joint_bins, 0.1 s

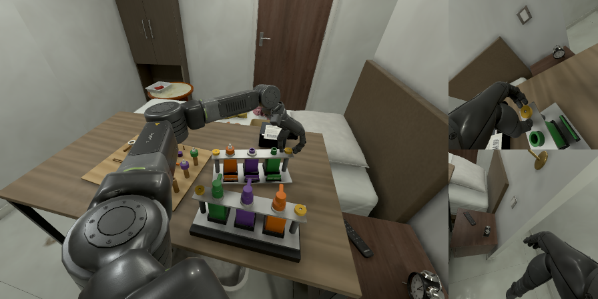R joints 15 119 15 121 108 -67 38, 364 -334 1191, 0 0 -100, 100 0 0, 96, tips 15 -12 123, 21 106 124, 4 106 125, -13 107 122, -28 104 102. L joints 83 63 -78 79 101 -60 -27, 553 372 968, -1 1 -100, -78 62 1, 31, tips 15 -24 124, 24 -70 125, 6 -70 125, -10 -40 66, -21 -39 59. Torso joints 294. Base. Head 54 37. Camera 61 71 1397, 44 64 -62, 81 -59 -3

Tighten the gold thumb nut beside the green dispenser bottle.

128 128 128 128 128 128 128 255 128 128 128 128 128 128 128 128 128 128 128 128 128 128 128 128 129 128 130 125 130 134 83 128 128 128 128 128 128 128 128 128 128 128 128 128 128 128 128 128 128 128 128 128
